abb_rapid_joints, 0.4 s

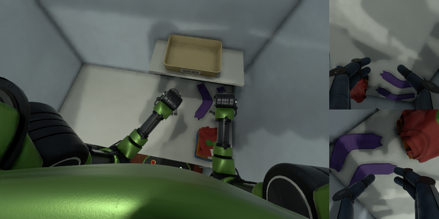R joints -4 -6 110 -18 -65 -150, 493 -220 172, 4 2 -100, -92 39 -3, 40, tips 0 -28 145, 12 29 147, -12 28 147. L joints -32 -5 111 -22 -72 -137, 446 23 184, 1 -10 -99, 99 15 -1, 56, tips 0 37 146, 12 -36 147, -12 -36 147. Torso joints 765. Base. Camera 90 11 967, 39 7 -92, 19 -98 0
T_ROB_R: MoveAbsJ [-4.2,-6.3,109.8,-18.2,-65.3,-150.1], vmax, fine, tool0;
T_ROB_R: g_MoveTo 39.5;
T_ROB_R: Set_thumb [0.0,-28.1,145.4];
T_ROB_R: Set_index [11.5,28.7,146.6];
T_ROB_R: Set_middle [-11.5,28.4,146.7];
T_ROB_L: MoveAbsJ [-32.2,-4.7,110.5,-22.0,-72.1,-136.6], vmax, fine, tool0;
T_ROB_L: g_MoveTo 56.4;
T_ROB_L: Set_thumb [0.0,37.2,145.7];
T_ROB_L: Set_index [11.5,-36.4,146.7];
T_ROB_L: Set_middle [-11.5,-36.2,146.6];
Set_torso [765.1];
Set_base [0.0,0.0,0.0];

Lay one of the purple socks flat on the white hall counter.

T_ROB_R: MoveAbsJ [-10.7,-3.4,101.9,-24.2,-66.1,-140.4], vmax, fine, tool0;
T_ROB_R: g_MoveTo 26.9;
T_ROB_R: Set_thumb [0.0,-19.4,143.8];
T_ROB_R: Set_index [11.5,20.4,145.2];
T_ROB_R: Set_middle [-11.5,20.0,145.3];
T_ROB_L: MoveAbsJ [-21.3,-10.7,115.6,-24.3,-73.4,-135.7], vmax, fine, tool0;
T_ROB_L: g_MoveTo 56.1;
T_ROB_L: Set_thumb [0.0,37.8,145.8];
T_ROB_L: Set_index [11.5,-36.4,146.8];
T_ROB_L: Set_middle [-11.5,-35.9,146.6];
